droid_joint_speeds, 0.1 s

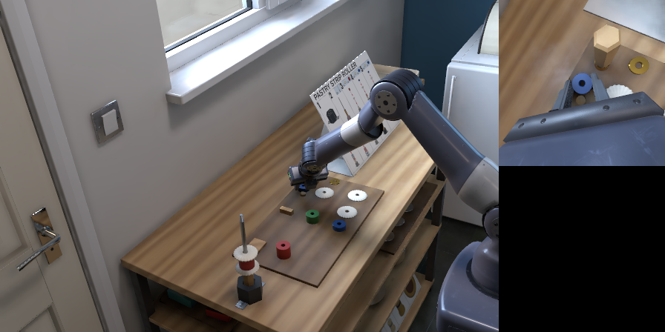R joints 9 59 71 -48 28 76, 680 -171 29, 41 -42 -81, -71 -70 0, 36. Torso joints 482. Base. Camera -26 1044 984, 51 -68 -53, -83 -55 -9

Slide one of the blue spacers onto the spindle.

[-0.01, -0.09, 0.03, 0.07, 0.05, -0.08, 0.76, 0.001, 0.000, 0.000, 0.00]
